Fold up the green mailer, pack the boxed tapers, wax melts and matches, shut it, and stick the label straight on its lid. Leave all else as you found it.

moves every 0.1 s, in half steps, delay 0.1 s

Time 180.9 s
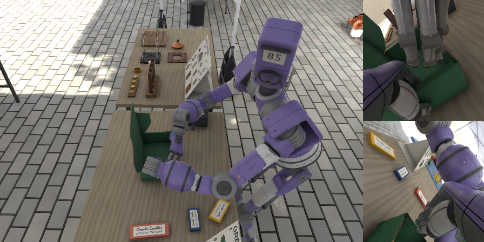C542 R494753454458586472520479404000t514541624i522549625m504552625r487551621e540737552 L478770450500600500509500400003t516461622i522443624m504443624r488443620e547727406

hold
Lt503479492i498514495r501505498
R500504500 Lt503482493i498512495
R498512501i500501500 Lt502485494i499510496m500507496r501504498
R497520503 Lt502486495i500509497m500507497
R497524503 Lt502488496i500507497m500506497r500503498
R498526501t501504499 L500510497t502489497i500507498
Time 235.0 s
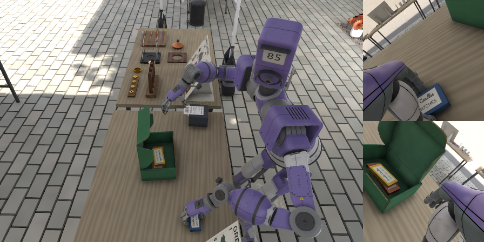C542 R497740536500600500409500458096t515488623i521606624m504606625r488606622e570718594 L520776400500600500600500508041t515483625i521427626m504426626r487427622e607712361

Lt500499500i500501500m501500500r500501500
Lt500493498i500502499
Lt500488498i500505499m500501499r500501500
Lt500487498i500506499m500503499
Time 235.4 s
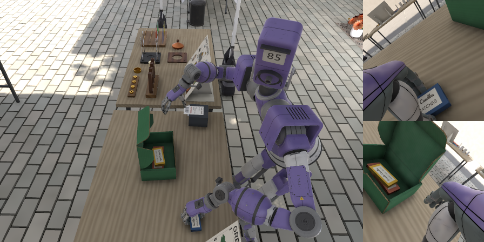C542 R497740536500600500409500458096t515488623i521606624m504606625r488606622e570718594 L520776400500600500600500508041t515482624i521426625m504425626r487426622e607712361

Li500508499m500504499r501503499
Lm500504499
hold
Lt500488498r500501500
hold
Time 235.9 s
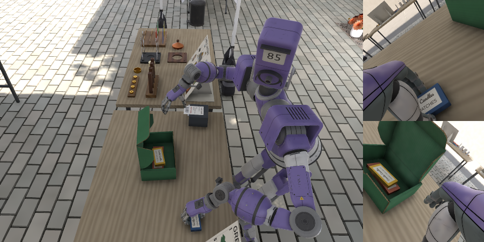C542 R497740536500600500409500458096t515488623i521606624m504606625r488606622e570718594 L520776400500600500600500508040t515482624i521427626m504426625r488426622e607712361

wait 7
L500496500
L500480500
L497460503
L487438519
